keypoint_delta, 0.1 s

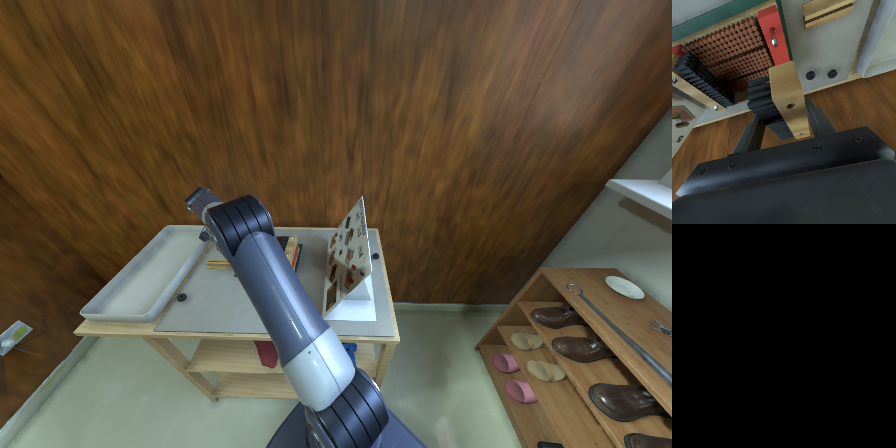R -384 535 675, 1 84 54, -100 -1 4, 57. Base. Camera 1566, 0 61 79, 100 0 0

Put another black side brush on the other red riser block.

R499543500490500501510500501 B500500500
